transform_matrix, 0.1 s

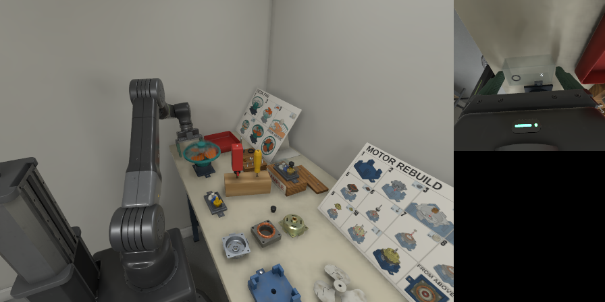R 323 534 32, 1 -31 -95, 100 4 0, 110. Base. Camera 146 -472 649, 30 80 -52, 93 -37 -2
matrix: -0.038 0.999 0.014 0.323 0.950 0.041 -0.310 0.534 -0.310 0.002 -0.951 0.032; gripper: 0.110
base: 0.000 0.000 0.000

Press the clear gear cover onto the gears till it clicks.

matrix: -0.038 0.999 0.014 0.324 0.950 0.040 -0.310 0.534 -0.310 0.002 -0.951 0.032; gripper: 0.070
